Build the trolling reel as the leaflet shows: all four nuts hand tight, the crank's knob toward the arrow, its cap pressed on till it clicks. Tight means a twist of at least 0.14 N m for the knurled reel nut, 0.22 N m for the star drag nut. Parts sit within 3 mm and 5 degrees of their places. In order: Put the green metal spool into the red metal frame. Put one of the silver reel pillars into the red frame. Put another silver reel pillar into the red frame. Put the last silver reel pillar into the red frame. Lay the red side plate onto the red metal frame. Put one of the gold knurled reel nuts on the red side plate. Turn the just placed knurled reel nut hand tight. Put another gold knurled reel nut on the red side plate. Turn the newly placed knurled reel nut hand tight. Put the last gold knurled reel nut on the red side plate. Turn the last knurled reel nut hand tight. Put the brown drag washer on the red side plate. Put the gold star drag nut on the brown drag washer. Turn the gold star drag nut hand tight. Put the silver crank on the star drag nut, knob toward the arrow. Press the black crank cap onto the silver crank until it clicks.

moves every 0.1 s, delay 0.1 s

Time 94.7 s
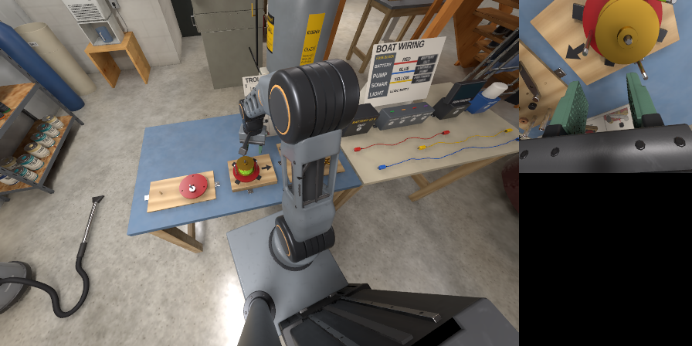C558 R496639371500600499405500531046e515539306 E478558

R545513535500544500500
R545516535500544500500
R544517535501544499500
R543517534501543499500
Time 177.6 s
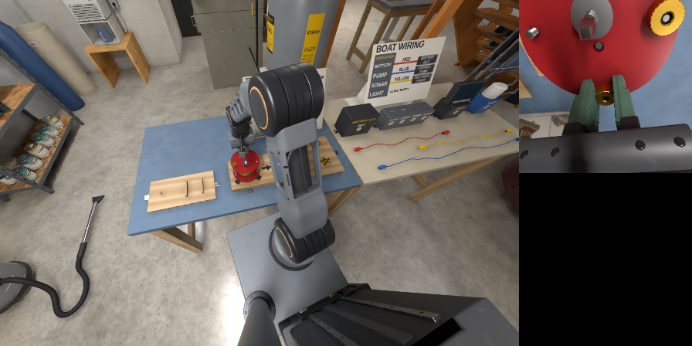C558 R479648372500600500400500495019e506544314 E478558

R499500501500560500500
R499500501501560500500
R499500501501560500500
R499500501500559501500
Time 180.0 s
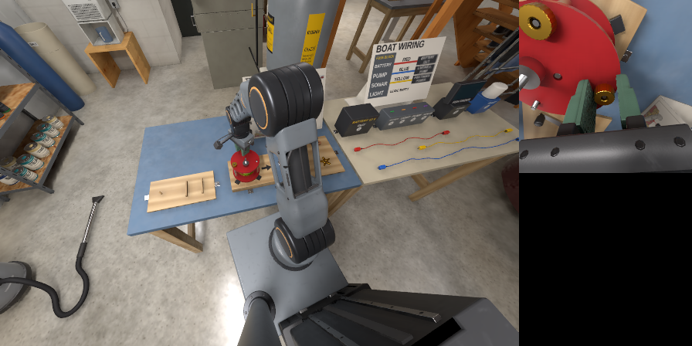C558 R479648372499600500416499554027e506544314 E478558

R500500500500441499500
R500500500500441500500
R500500500500441500500
R500500500500441500500
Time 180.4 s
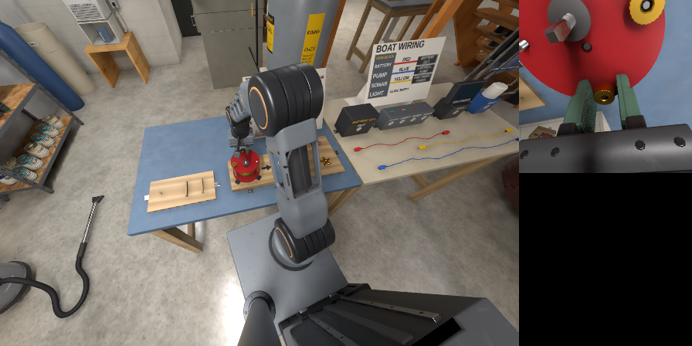C558 R479648372500600500405500468027e506544314 E478558

R500500500500445500473
R500500500500466500500
R500500500500488500500
hold
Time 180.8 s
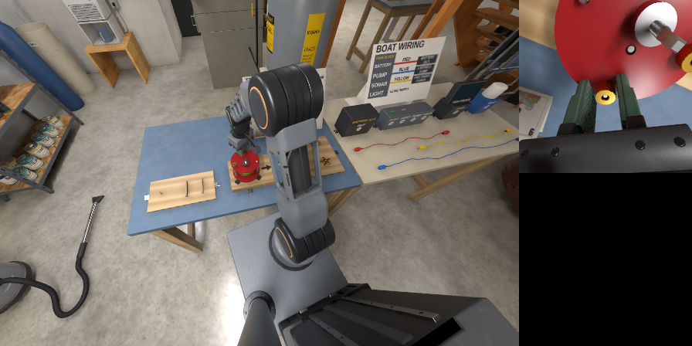C558 R479648372499600500434500425019e506544314 E478558

hold
hold
R500500500500503499500
R500500500500521500500
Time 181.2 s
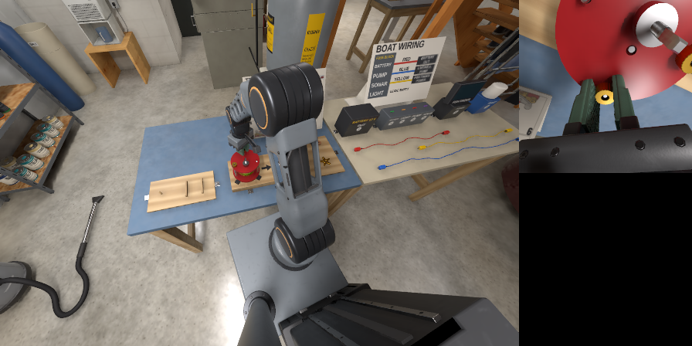C558 R479648372500600500433500426019e506544314 E478558

R500500500500541500500
R500500500500550500500
R500500500500551500500
R500500499500551500500
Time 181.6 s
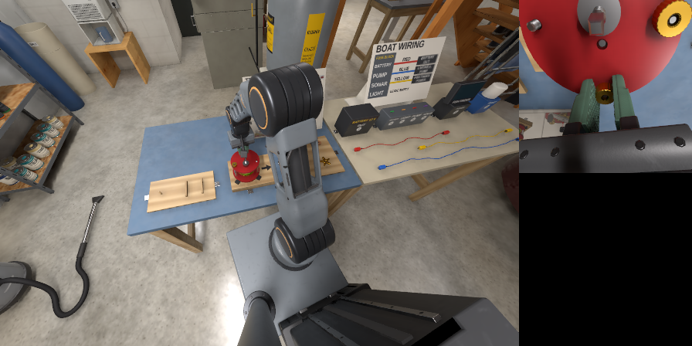C558 R479648372500600500403500476019e506544314 E478558

R500500499500551500500
R499500499500551500500
R499500500500552500500
R499500500500551501500
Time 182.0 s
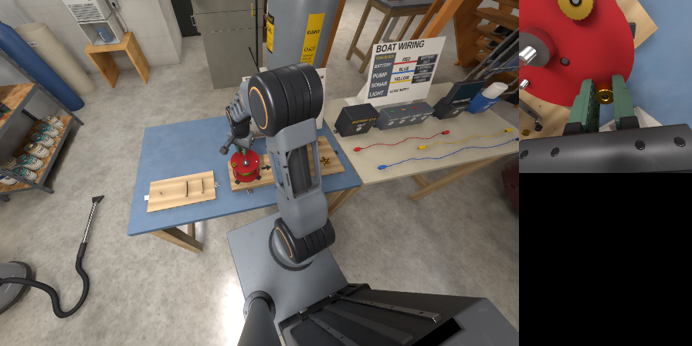C558 R479648372500600500419500559018e506544314 E478558

R499500500500551501500
R499500500500551500500
R498500500500552500500
R498500500500552500500
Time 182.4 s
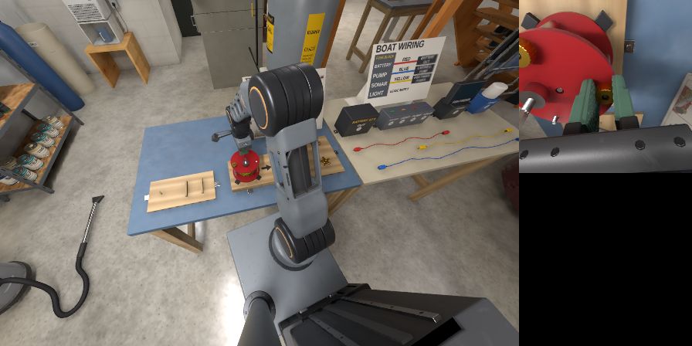C558 R479648372500600500484500599018e506544314 E478558

R498500500501548500500
R498500501501530500500
hold
hold
